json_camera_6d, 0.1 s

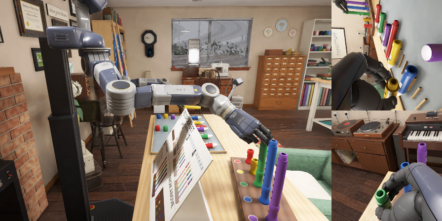R 331 90 669, 74 60 31, 17 28 -94, 16, tips 16 29 124, 23 60 125, 5 61 125, -10 43 56, -22 41 51. L 121 -33 1495, 70 69 17, -2 -22 97, 17, tips 15 -30 124, 24 -63 125, 6 -62 125, -10 -42 56, -22 -42 51. Base. Camera 496, -1 -96 -29
{"right": {"position": [0.331, 0.090, 0.669], "rotation": [0.652, -0.751, -0.109, 0.169, 0.283, -0.944], "gripper": 0.016, "thumb": [0.016, 0.029, 0.124], "index": [0.023, 0.060, 0.125], "middle": [0.005, 0.061, 0.125], "ring": [-0.010, 0.043, 0.056], "little": [-0.022, 0.041, 0.051]}, "left": {"position": [0.121, -0.033, 1.495], "rotation": [-0.712, 0.688, 0.142, -0.022, -0.223, 0.974], "gripper": 0.017, "thumb": [0.015, -0.030, 0.124], "index": [0.024, -0.063, 0.125], "middle": [0.006, -0.062, 0.125], "ring": [-0.010, -0.042, 0.056], "little": [-0.022, -0.042, 0.051]}, "base": [0.000, 0.000, 0.000]}

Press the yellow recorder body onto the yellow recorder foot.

{"right": {"position": [0.331, 0.089, 0.669], "rotation": [0.650, -0.752, -0.111, 0.169, 0.285, -0.943], "gripper": 0.002, "thumb": [0.019, 0.059, 0.112], "index": [0.021, 0.046, 0.119], "middle": [0.005, 0.046, 0.118], "ring": [-0.010, 0.043, 0.056], "little": [-0.021, 0.041, 0.051]}, "left": {"position": [0.120, -0.033, 1.495], "rotation": [-0.711, 0.689, 0.142, -0.022, -0.223, 0.975], "gripper": 0.002, "thumb": [0.016, -0.048, 0.119], "index": [0.022, -0.053, 0.122], "middle": [0.006, -0.054, 0.122], "ring": [-0.011, -0.042, 0.056], "little": [-0.022, -0.042, 0.051]}, "base": [0.000, 0.000, 0.000]}
